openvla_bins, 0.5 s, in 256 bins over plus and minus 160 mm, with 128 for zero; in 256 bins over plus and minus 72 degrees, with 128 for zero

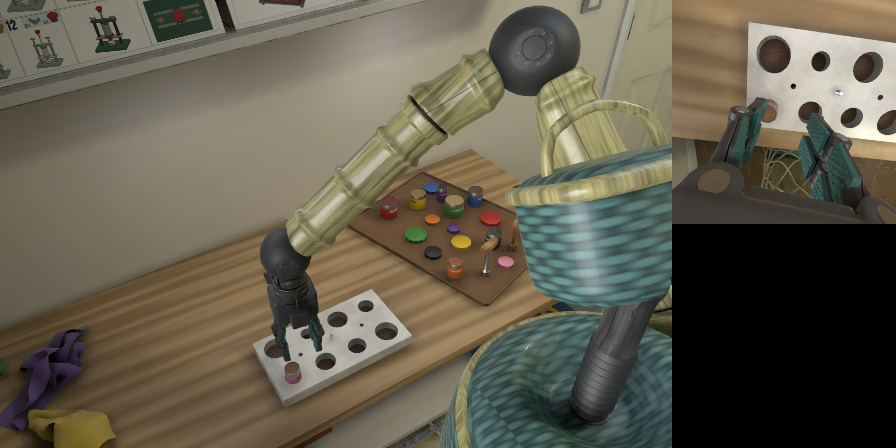R -71 228 1046, 6 77 63, 94 -25 22, 50. Camera 949, -7 -78 -63

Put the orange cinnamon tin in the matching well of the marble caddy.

198 65 150 128 122 123 115
